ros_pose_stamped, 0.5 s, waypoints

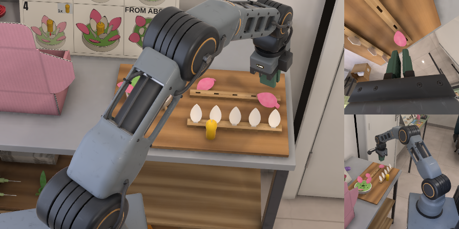R 429 -443 107, -1 -12 -99, 73 -68 8, 8. Camera -421 -69 1069, 63 -10 -77, -17 -99 0
pose: {position: {x: 0.4291, y: -0.4429, z: 0.1067}, orientation: {x: 0.917, y: 0.394, z: -0.027, w: 0.054}}
gripper: {position: 0.0084}

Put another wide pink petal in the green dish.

pose: {position: {x: 0.4308, y: -0.4424, z: 0.1012}, orientation: {x: 0.913, y: 0.392, z: -0.107, w: 0.043}}
gripper: {position: 0.0092}
